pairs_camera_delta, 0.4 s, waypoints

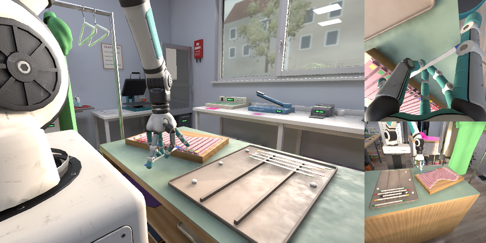R -67 114 643, 4 97 23, -82 -10 56, 9, tips 0 -13 147, 105 -34 136, 7 10 148, -8 10 147, -104 -34 137. Base. Camera 299, -2 -98 -21

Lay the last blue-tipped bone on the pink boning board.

position x=+2 y=+14 z=+5 rotation rx=-0.6 ry=+1.4 rz=+0.4 grip=-9 thumb thumb_x=+0 thumb_y=+3 thumb_z=-2 index index_x=+3 index_y=-1 index_z=-3 middle middle_x=-2 middle_y=-3 middle_z=-2 ring ring_x=+1 ring_y=-2 ring_z=-1 little little_x=-4 little_y=-1 little_z=-4 | base forward=+0 left=+0 turn_left=+0.0
